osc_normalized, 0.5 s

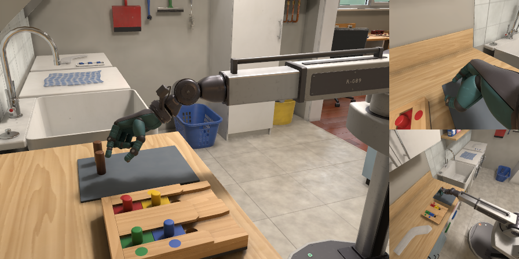R 884 58 978, 41 60 -69, 82 -57 0, 19, tips 15 21 122, 15 74 123, 6 36 87, -9 32 78, -18 32 70. Base. Camera 874 807 1339, -21 -90 -38, -97 23 0

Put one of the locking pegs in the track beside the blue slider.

[0.247, -0.457, -0.026, 0.015, -0.014, -0.662, 0.58, 0.000, 0.000, 0.000, 0.000, 0.000, 0.000, 0.000, 0.000, 0.000, 0.000, 0.000, 0.000, 0.000, 0.000, 0.000, 0.000, 0.000, 0.000]
